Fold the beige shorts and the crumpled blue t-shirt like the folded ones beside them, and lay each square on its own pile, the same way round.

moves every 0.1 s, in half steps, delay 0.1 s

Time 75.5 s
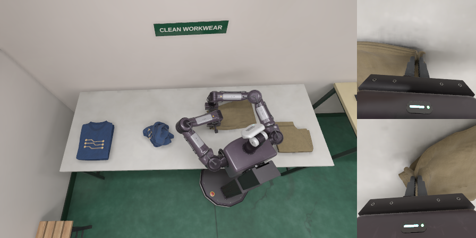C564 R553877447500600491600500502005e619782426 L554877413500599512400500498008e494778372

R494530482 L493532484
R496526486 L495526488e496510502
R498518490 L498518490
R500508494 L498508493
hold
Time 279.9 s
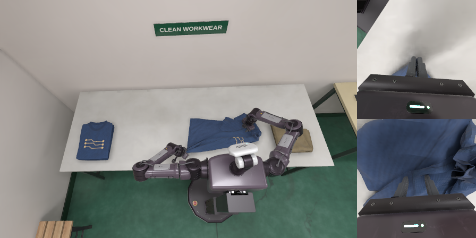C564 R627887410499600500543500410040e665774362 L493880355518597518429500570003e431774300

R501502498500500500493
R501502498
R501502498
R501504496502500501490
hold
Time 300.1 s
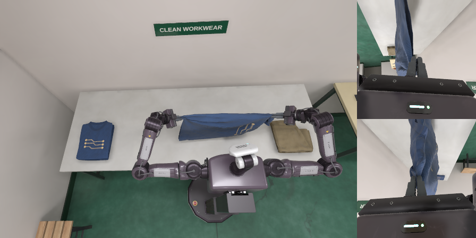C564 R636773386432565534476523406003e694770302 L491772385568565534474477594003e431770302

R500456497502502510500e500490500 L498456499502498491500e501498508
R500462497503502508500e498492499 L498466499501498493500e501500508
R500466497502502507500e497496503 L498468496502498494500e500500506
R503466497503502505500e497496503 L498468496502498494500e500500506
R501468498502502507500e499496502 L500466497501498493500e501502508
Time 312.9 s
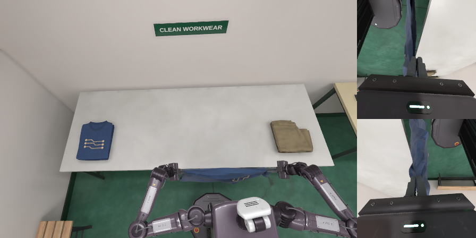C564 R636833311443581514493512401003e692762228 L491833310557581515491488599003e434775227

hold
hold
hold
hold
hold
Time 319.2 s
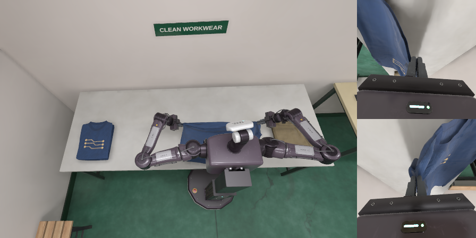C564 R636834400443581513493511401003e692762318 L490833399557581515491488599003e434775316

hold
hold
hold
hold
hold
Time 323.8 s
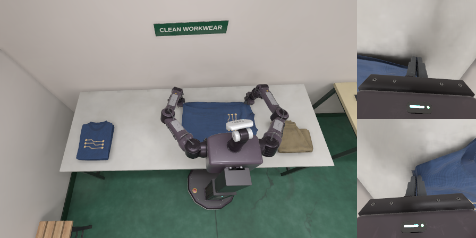C564 R637882474486598514499514401003e659795393 L489882472514598514498486599003e466785394

hold
R500498497
hold
hold
R498506499501500496500 L501506498502500504500
R499514502505500491517 L502514501503498508517
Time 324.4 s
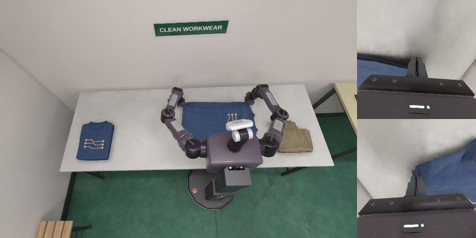C564 R637882474486598514499514401003e659795393 L489882473514598514498486599003e466785394

R498510506507500492500 L500510506506498508500
R499502510507500495533 L499502510508500507533
R499498510507500495500 L499498510506500505500
R499498510507500495500 L499498510505500504500
hold
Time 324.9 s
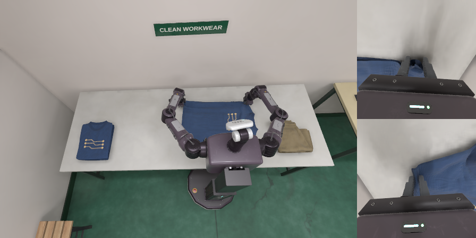C564 R636884476492598519499519402019e659796393 L489884475507598519498481598036e468786395

hold
R500498497 L500498497
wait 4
R498498496 L501498496
hold
R500498494 L500498494
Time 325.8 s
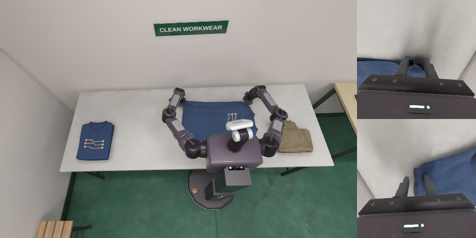C564 R636884477493598521500521402036e659796393 L489884476507598520498480598036e468786395

hold
hold
hold
R501496508504502501500 L501498508506500500500
R499496520508502499503 L501496520510500501503e513500509
R500496531513500500500 L501496530514498499503
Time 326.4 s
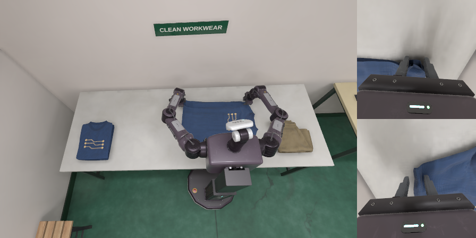C564 R636884478493597522499522402036e659796393 L489884477507597522498478598036e468787395

R500494537518500500504 L500492537518498500504
R502488531518502500500 L497490531518498500500
R501480520517502499504 L499482523518498500503
R502468507511502499500 L498470509513500500500
R504456498 L495456496
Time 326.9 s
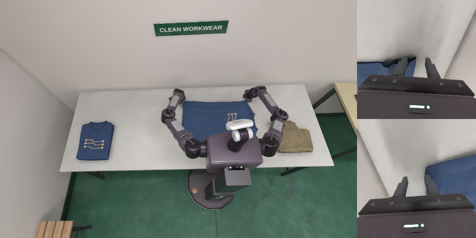C564 R636882487494593536498536407043e660797392 L489882486506593536496464593043e466787394

R504446495 L495446493
R504444493500500500503 L495442493498500499503
R505450488496500499500 L496450489494500500500
R507458485491500498500 L497460485492500503500
R505466478487500497500 L500464479487500502500
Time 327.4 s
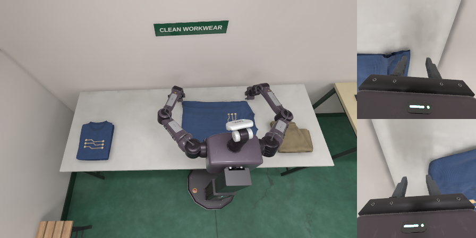C564 R638869486494593536498536407046e665792390 L488869485506593537497463593046e461780391

R508468470484498497500 L502468470485500503500
R509470462484498497500 L500470463483500504500
R509472455484500497500 L499472455483502504500e508476507
R510474448483500496500e500470506 L500474448483502504500
R510476445483500496500e503458505 L500476445483500504500
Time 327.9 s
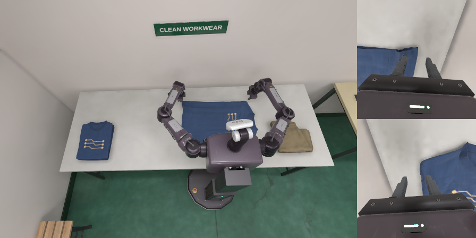C564 R640860478497597523499523403046e665787391 L488860477503597523498477597046e461774392

R510480448484500497500e504466501 L500482448485500503500
R509488453487500497500e505478497 L499488455487500502500
R507492464491500498500e502486501 L500490466490500502500e507484504
R504494474493500499500e500490500 L501494474493500502500e505484504
R502496486e496492505 L502496486e506492505
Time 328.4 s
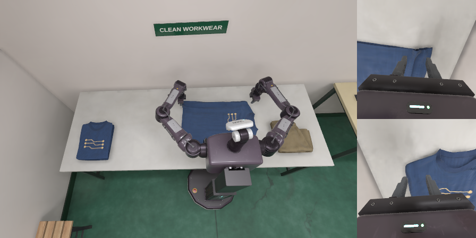C564 R643856465500599511500511401046e669779390 L488856464500599511499489599046e460770390

R501498493
hold
hold
B499500500
B493500500
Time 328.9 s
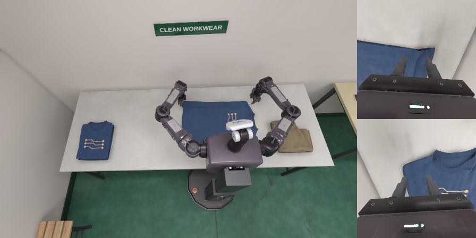C564 R643856464500600509500509400046e669778389 L488856463500600510499490600046e459768390

B482499500
B469499500
L500492487 B458499499
B449498499
B442498499
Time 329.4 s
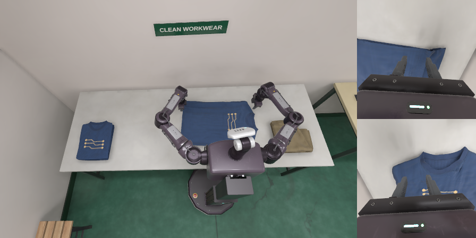C564 R644856448500600509500509400046e670778376 L489856447500600509499491600046e459768377

B439498500
B439498499
B441498499
B445498499
B452498500
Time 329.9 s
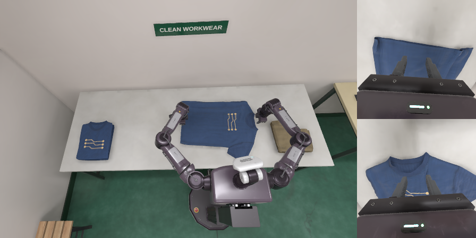C564 R646856414500600509499509400046e671778343 L491856414500600510500490600046e462768344

B462499500
B473499500
B485499500
hold
hold
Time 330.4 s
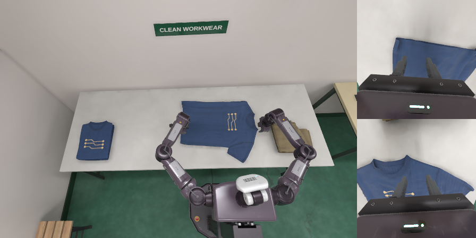C564 R647855398500600509499509400046e672778324 L491856397500600510500490600046e463768326

hold
hold
hold
hold
hold
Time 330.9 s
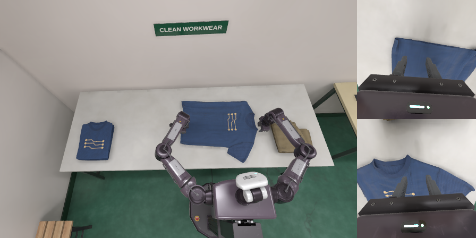C564 R646855398500600509500509400046e672778324 L491856398500600510500490600046e462768325

hold
hold
hold
R495508490 L500508497
R489520485497502500505e491494508 L498520499497502500504
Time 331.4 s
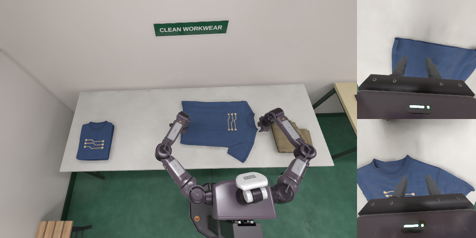C564 R646856398500600509499509400046e672778324 L492856398500600510500490600046e463768325

R484536481494502500500e485490514 L499536502494504500500
R480544483494502500507e483494514 L499546504494504500507
R483552483494502500500e480496517 L500550503493502499500
R486550485494502500503e477504517 L500550500493502499510
R492550485493504499500 L500552497494504500500
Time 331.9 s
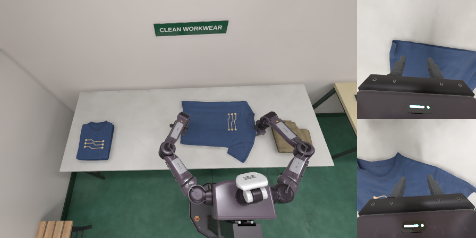C564 R642868394500600504497504400056e670776326 L491868399500600504502496600056e468773329

R494552489494504500500 L500552497494504500500
R497554495 L500552497
R498552496 L500552497
R501540496 L500540497
R500528497 L498526496
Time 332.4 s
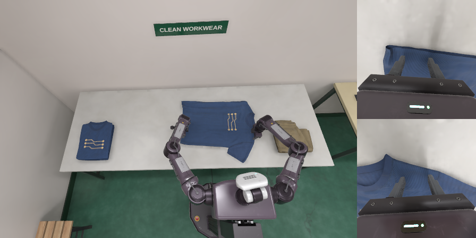C564 R641883393500600500495500400056e666783329 L491883399500600500504500600056e474781333

R500514497 L501514496
R500502497
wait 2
L500498497
R500500497 L500502497
R500502497 L500504497
